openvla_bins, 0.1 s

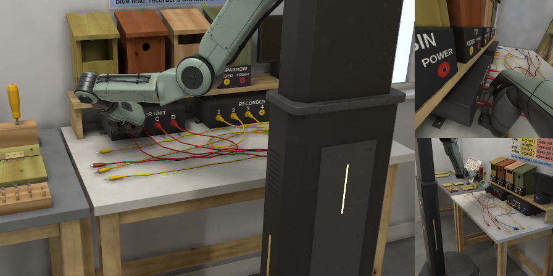R -256 -18 1690, -18 65 74, 94 -11 33, 0, tips 19 43 128, 24 67 132, 8 54 75, -14 52 68. Base. Camera 630, 1 -93 -36

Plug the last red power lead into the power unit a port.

129 130 127 128 128 128 1 129 127 128 128 130 128 128 128 128 128 128 128 128 128 128
